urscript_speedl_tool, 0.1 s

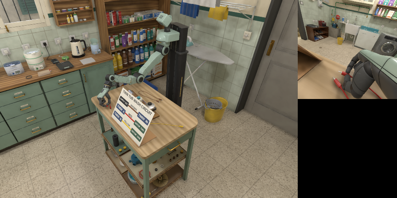R -397 1055 1369, 22 92 -33, -77 -5 -64, 0, tips 22 42 129, 26 65 132, 8 55 74, -14 52 66. Base. Camera 1077, -1 58 81, 100 1 0

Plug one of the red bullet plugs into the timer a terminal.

speedl(in_tool([0.000, 0.000, 0.000, 0.00, 0.00, 0.00]), a=5)
rq_move(254)
set_thumb([0.000, 0.000, 0.000])
set_index([0.000, 0.000, 0.000])
set_middle([0.000, 0.000, 0.000])
set_ring([0.000, 0.000, 0.000])
set_base([0.000, 0.000, 0.00])
